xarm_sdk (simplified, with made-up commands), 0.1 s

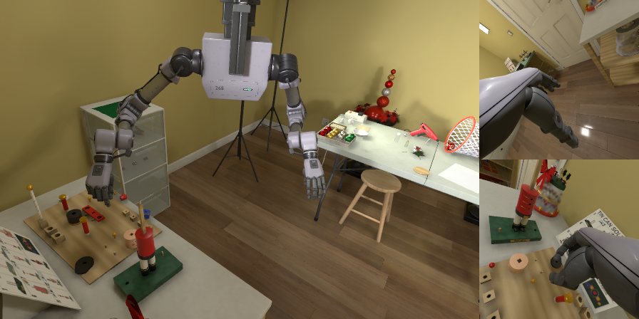R 462 -458 197, 4 3 -100, 100 -3 4, 14, tips 15 26 124, 22 66 126, 5 44 74, -11 40 66, -27 38 59. L 306 344 152, 10 12 -99, -99 6 -9, 96, tips 15 12 123, 26 -105 124, 5 -106 125, -16 -106 122, -40 -102 103. Base. Camera 1308 -74 898, -85 8 -51, 5 100 7
right.set_servo_cartesian([462.3, -457.7, 196.8, 177.6, -1.6, 88.4])
right.set_gripper_position(124)
right.move_thumb(14.9, 26.1, 124.2)
right.move_index(22.2, 66.2, 125.7)
right.move_middle(5.0, 43.9, 74.0)
right.move_ring(-11.3, 40.2, 65.7)
right.move_little(-27.1, 37.7, 59.1)
left.set_servo_cartesian([306.2, 344.1, 152.3, -174.7, 7.1, -92.5])
left.set_gripper_position(850)
left.move_thumb(15.0, 12.0, 123.1)
left.move_index(25.9, -105.4, 124.4)
left.move_middle(5.0, -106.2, 125.3)
left.move_ring(-16.1, -106.3, 121.7)
left.move_little(-39.7, -102.0, 103.2)
base.move(0.0, 0.0, 0.0)

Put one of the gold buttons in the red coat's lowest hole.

right.set_servo_cartesian([463.7, -460.3, 139.9, 175.8, 7.3, 85.3])
right.move_thumb(14.9, 26.3, 124.1)
right.move_index(22.3, 66.3, 125.8)
right.move_middle(5.0, 43.9, 73.9)
right.move_ring(-11.5, 40.2, 65.8)
right.move_little(-27.2, 38.0, 59.0)
left.set_servo_cartesian([306.3, 344.3, 152.3, -174.7, 7.0, -92.5])
base.move(0.1, 0.1, 0.0)
